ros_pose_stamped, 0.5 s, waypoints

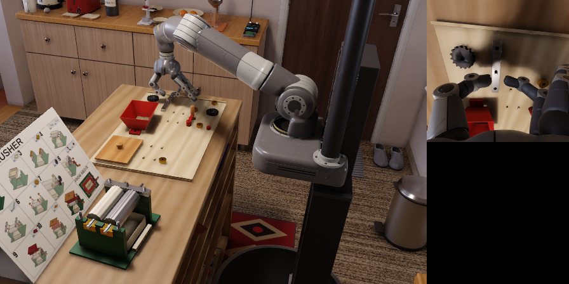R 618 -358 53, -2 0 -100, -100 -6 2, 23, tips 0 -24 158, 30 122 160, 0 22 160, -30 124 157. Base. Camera 37 1229 877, 19 -82 -53, -97 -25 4
pose: {position: {x: 0.6176, y: -0.3577, z: 0.0532}, orientation: {x: 0.727, y: -0.686, z: -0.008, w: 0.006}}
gripper: {position: 0.0228}
thumb: {thumb_x: 0.0000, thumb_y: -0.0242, thumb_z: 0.1580}
index: {index_x: 0.0303, index_y: 0.1217, index_z: 0.1597}
middle: {middle_x: 0.0000, middle_y: 0.0219, middle_z: 0.1604}
ring: {ring_x: -0.0303, ring_y: 0.1244, ring_z: 0.1568}
base: {forward: 0.0000, left: 0.0000, turn_left: 0.000}

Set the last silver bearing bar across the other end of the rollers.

pose: {position: {x: 0.6190, y: -0.3552, z: 0.0232}, orientation: {x: 0.732, y: -0.681, z: -0.007, w: 0.005}}
gripper: {position: 0.0227}
thumb: {thumb_x: 0.0000, thumb_y: -0.0241, thumb_z: 0.1581}
index: {index_x: 0.0303, index_y: 0.1259, index_z: 0.1555}
middle: {middle_x: 0.0000, middle_y: 0.0220, middle_z: 0.1603}
ring: {ring_x: -0.0303, ring_y: 0.1244, ring_z: 0.1567}
base: {forward: -0.0001, left: 0.0000, turn_left: 0.000}
